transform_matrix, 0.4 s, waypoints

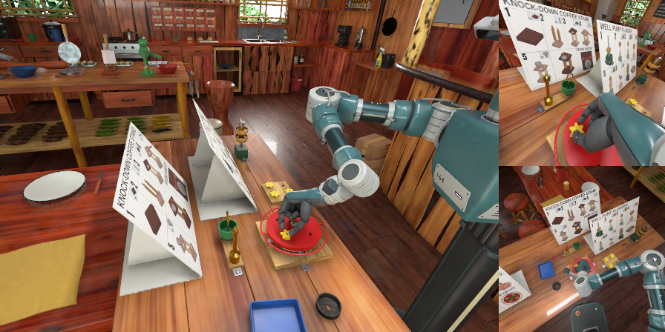R 496 63 94, 28 30 -91, 76 -65 2, 7, tips 15 31 124, 15 63 125, 7 43 74, -10 40 66, -21 39 60. Base. Camera 587 576 593, 3 -85 -52, -100 -6 4
matrix: 0.588 0.760 0.276 0.496 0.701 -0.649 0.295 0.063 0.404 0.020 -0.915 0.094; gripper: 0.007; thumb: 0.015 0.031 0.124; index: 0.015 0.063 0.125; middle: 0.007 0.043 0.074; ring: -0.010 0.040 0.066; little: -0.021 0.039 0.060
base: 0.000 0.000 0.000

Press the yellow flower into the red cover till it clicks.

matrix: 0.588 0.760 0.276 0.496 0.701 -0.650 0.294 0.063 0.403 0.020 -0.915 0.090; gripper: 0.000; thumb: 0.015 0.038 0.124; index: 0.016 0.055 0.125; middle: 0.006 0.043 0.074
